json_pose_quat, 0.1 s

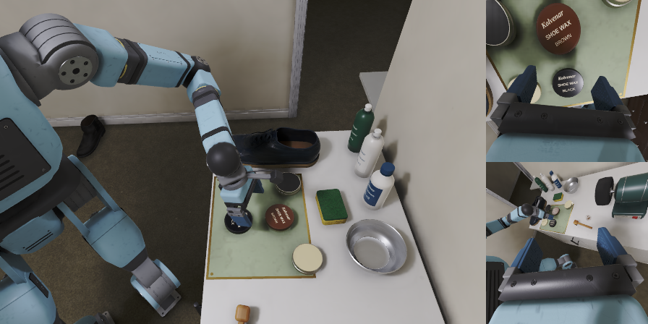R 564 -48 421, 13 88 -47, 89 -31 -34, 94. L 391 450 81, 29 14 -95, 44 -90 0, 94. Camera 718 160 781, -49 42 -77, 70 71 -6
{"right": {"position": [0.564, -0.048, 0.421], "rotation": [0.408, -0.744, -0.423, -0.317], "gripper": 0.094}, "left": {"position": [0.391, 0.450, 0.081], "rotation": [0.034, -0.961, -0.222, -0.158], "gripper": 0.094}}

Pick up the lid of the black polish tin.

{"left": {"position": [0.369, 0.428, 0.070], "rotation": [0.031, -0.965, -0.211, -0.155]}}
